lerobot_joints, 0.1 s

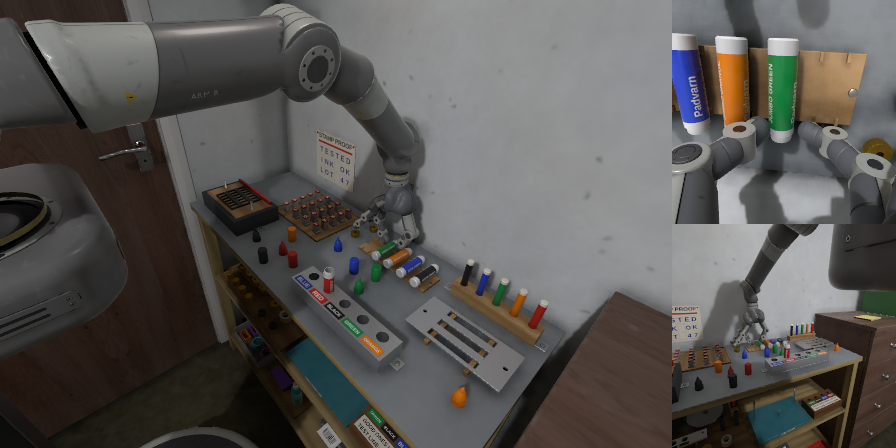R joints 4 80 15 50 -42 62 -89, 775 7 35, 0 -10 -100, 4 99 -10, 26, tips 0 -26 175, 30 123 158, 0 24 178, -30 123 158. Torso joints 912. Base. Camera 145 -430 584, 57 61 -55, 74 -67 2
{"j1.pos": 3.7, "j2.pos": 80.3, "j3.pos": 14.7, "j4.pos": 49.9, "j5.pos": -42.3, "j6.pos": 62.1, "j7.pos": -89.4, "grip.pos": 17, "thumb_x.pos": 0.0, "thumb_y.pos": -25.6, "thumb_z.pos": 175.4, "index_x.pos": 30.3, "index_y.pos": 123.4, "index_z.pos": 158.2, "middle_x.pos": 0.0, "middle_y.pos": 24.0, "middle_z.pos": 177.7, "ring_x.pos": -30.3, "ring_y.pos": 123.4, "ring_z.pos": 158.2, "t1.pos": 911.6, "forward.pos": 0.0, "left.pos": 0.0, "turn_left.pos": 0.0}

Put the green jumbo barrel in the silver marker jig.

{"j1.pos": 3.8, "j2.pos": 80.4, "j3.pos": 14.8, "j4.pos": 49.8, "j5.pos": -42.3, "j6.pos": 62.0, "j7.pos": -89.5, "grip.pos": 9, "thumb_x.pos": 0.0, "thumb_y.pos": -17.6, "thumb_z.pos": 176.4, "index_x.pos": 30.3, "index_y.pos": 124.9, "index_z.pos": 157.6, "middle_x.pos": 0.0, "middle_y.pos": 8.0, "middle_z.pos": 172.7, "ring_x.pos": -30.3, "ring_y.pos": 124.9, "ring_z.pos": 157.6, "t1.pos": 911.5, "forward.pos": 0.0, "left.pos": 0.0, "turn_left.pos": 0.0}
